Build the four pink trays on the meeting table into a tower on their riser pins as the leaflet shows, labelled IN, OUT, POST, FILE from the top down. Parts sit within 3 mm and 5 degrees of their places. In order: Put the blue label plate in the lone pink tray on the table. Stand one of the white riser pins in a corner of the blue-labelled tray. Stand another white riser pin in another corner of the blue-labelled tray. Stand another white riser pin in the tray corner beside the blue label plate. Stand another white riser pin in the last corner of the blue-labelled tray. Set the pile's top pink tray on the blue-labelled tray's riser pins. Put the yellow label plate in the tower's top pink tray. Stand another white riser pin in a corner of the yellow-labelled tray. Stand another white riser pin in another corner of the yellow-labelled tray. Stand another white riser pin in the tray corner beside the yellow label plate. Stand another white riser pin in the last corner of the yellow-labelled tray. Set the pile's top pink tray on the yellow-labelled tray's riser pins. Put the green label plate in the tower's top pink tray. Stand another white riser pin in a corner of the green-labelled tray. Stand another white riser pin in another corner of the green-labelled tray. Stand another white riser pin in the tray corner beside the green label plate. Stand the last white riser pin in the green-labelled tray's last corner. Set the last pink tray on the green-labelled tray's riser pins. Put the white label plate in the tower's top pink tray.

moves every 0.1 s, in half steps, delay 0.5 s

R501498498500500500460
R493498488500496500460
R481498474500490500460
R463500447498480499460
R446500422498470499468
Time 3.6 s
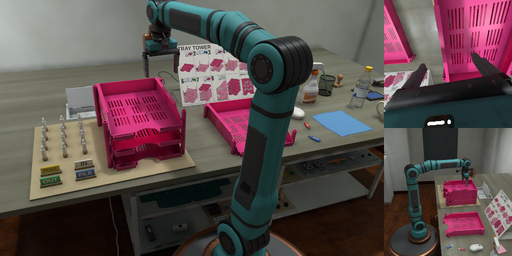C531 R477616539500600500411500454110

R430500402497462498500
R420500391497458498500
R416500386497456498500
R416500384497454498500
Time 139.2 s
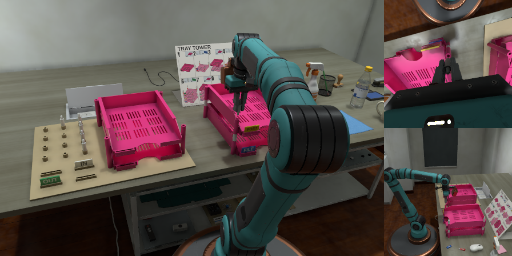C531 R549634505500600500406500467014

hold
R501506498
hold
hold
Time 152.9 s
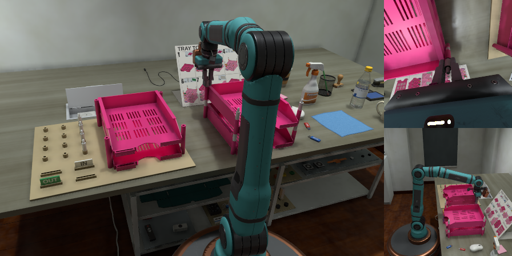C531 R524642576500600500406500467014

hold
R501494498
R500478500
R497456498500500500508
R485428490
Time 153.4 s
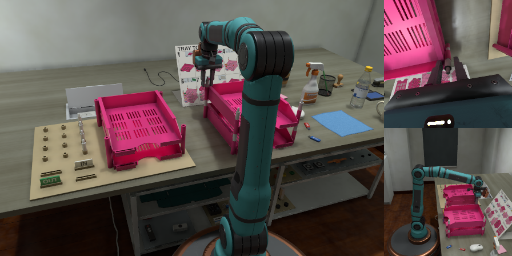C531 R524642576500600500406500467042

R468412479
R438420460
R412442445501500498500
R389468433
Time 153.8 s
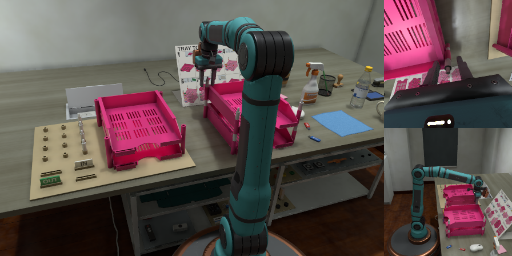C531 R524640576500600500406500467043

R380486427
R378498426501498498500
R380504425
R378510426
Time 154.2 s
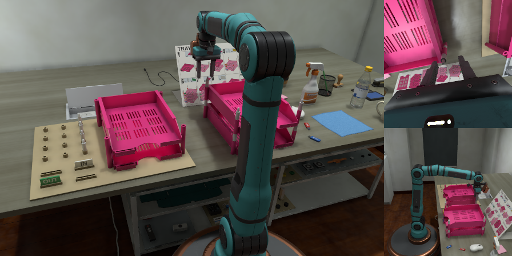C531 R518628572500600500406500467050

R377514425500500500500
R377516425500500500500
R377516425
R378516426500500500500
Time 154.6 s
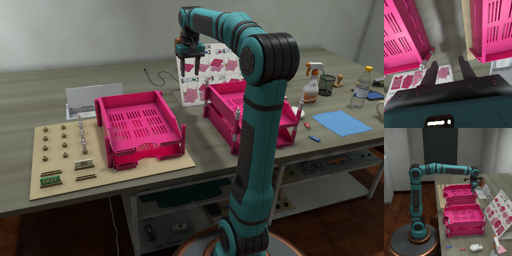C531 R499626561502600501406502466050

R378516426
R378518426501498498500
R378518426
R378520426
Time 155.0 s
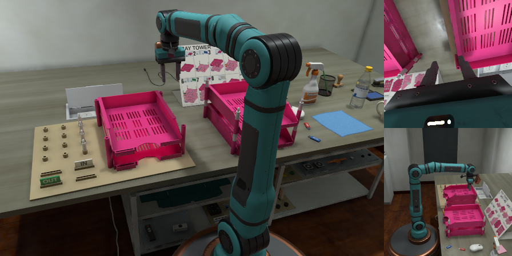C531 R480628550503600501406503466050

R378522426500500500500
R380526427498500499500
R381530430
R386538433
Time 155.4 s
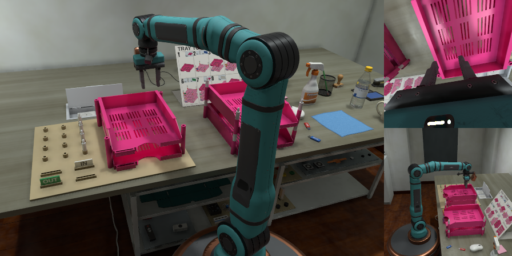C531 R461631538504600502406504465050

R397544438500500500500
R423548453
R453546470
R478534486
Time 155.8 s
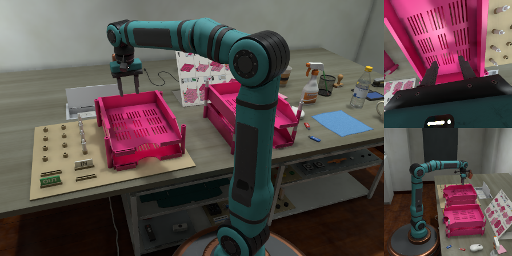C531 R441635527505600502407506465050

hold
hold
hold
hold
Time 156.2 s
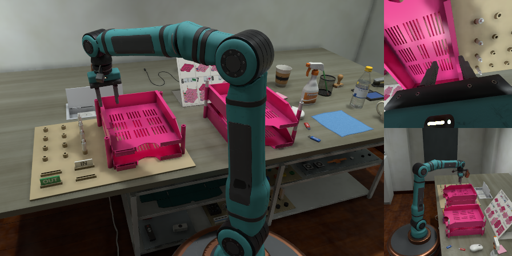C531 R426642517506600502407507465050

hold
hold
hold
R506498499
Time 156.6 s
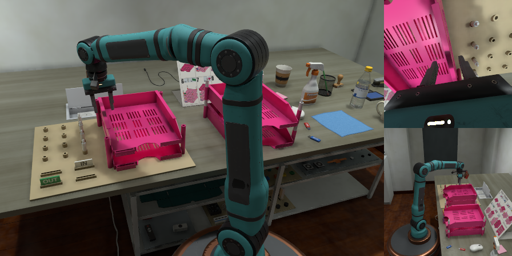C531 R424645516506600502407506465050

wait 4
R502516501
R503536502
R503562502
R503576499501498498500
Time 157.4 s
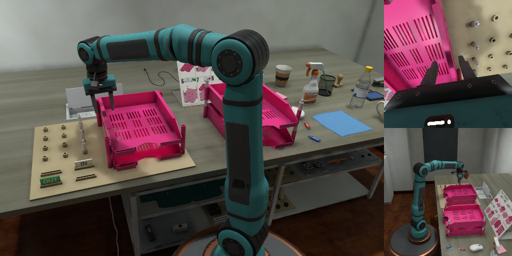C531 R424645516506600502407506465050

R503570499
R501554498
R503530499
hold
hold
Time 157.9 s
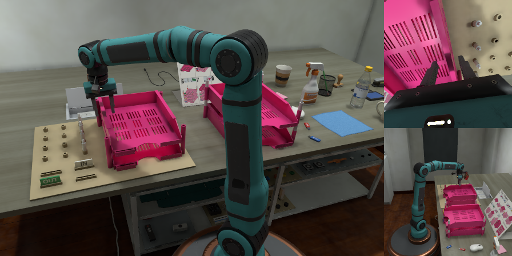C531 R424652517506600502407506465050

R503498499499500502460
R503498499499500502460
R503498499500500500464
hold
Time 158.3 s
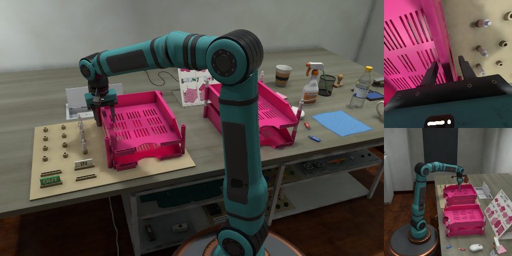C531 R424661517507600502407507464050

hold
hold
R503480499
R503460499
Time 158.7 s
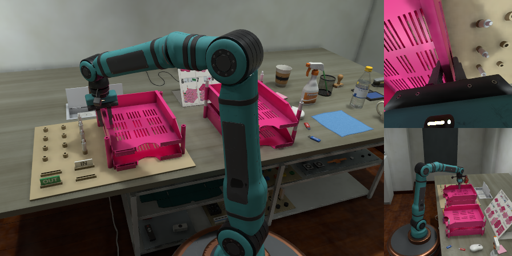C531 R424661517506600502407506464014

R513428501
R527404506
R550388511
R570384517
R590390520500502500500
R601400525
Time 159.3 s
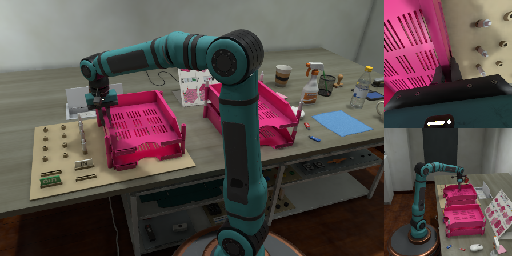C531 R424658517506600502407506464014

R611410527
R617418528
R624428530
R628438530
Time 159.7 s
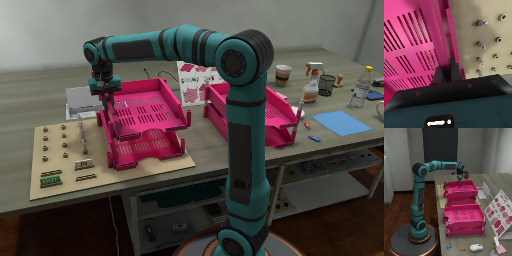C531 R432641518506600502407506464014

R632450531
R637462531
R639472532
R640478533
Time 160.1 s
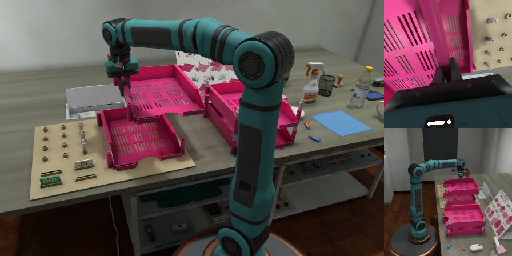C531 R449627523504600501406505465014

R640482533
R640486533500502496500
R640488533
R640490533
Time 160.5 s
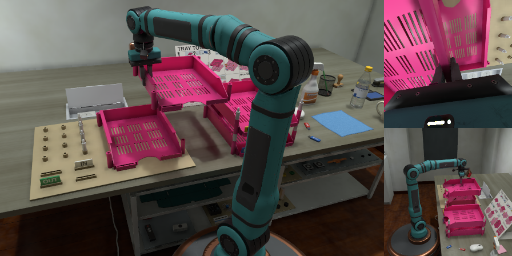C531 R469620528504600501407504465014

R640492533
R640494533
R640498533
R640504533
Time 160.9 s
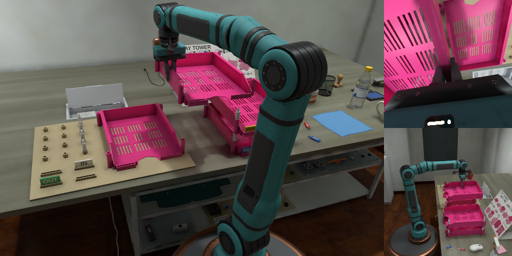C531 R491618534504600501406504465014

R636516533502502497500
R626528529
R596538521
R561542513
